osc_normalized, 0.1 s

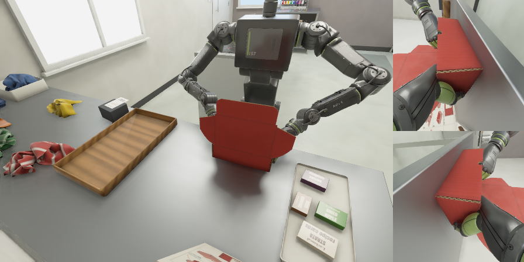R 566 -74 886, 76 -6 -65, 11 99 4, 7, tips 12 35 124, 21 57 124, 4 58 124, -13 59 122, -28 59 110. L 564 144 884, 74 2 -67, -12 99 -10, 4, tips 13 -33 125, 20 -51 122, 3 -54 124, -13 -56 122, -29 -58 110. Base. Camera 1168 131 1450, -71 -36 -60, -41 91 -6

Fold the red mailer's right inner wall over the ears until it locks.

[0.000, 0.000, 0.000, 0.000, 0.000, 0.000, 0.79, 0.000, -0.044, 0.012, 0.000, 0.025, 0.006, 0.000, 0.025, 0.006, 0.000, 0.025, 0.000, 0.006, 0.005, 0.000, 0.000, 0.000, 0.000, 0.000, 0.000, 0.000, 1.00, -0.006, 0.063, 0.013, 0.000, -0.019, 0.006, -0.006, -0.019, 0.006, 0.000, -0.013, 0.000, 0.000, -0.013, 0.000, 0.000, 0.000, 0.000]
